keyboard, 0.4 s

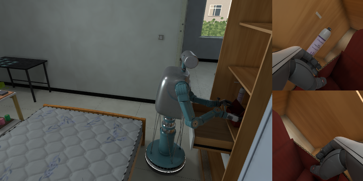R 952 870 1265, 98 14 15, 16 -2 -99, 0, tips 15 38 123, 21 53 125, 4 52 125. L 962 864 1477, 86 15 -49, -50 2 -86, 16, tips 15 -31 124, 21 -62 125, 4 -62 124. Base. Camera 1118, 1 44 90, 100 -1 0

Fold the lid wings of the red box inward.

R> e3 L> a50 r30 i2 e8 j5 x9 thumb 0 -6 0 index 0 -1 1 middle 0 1 1
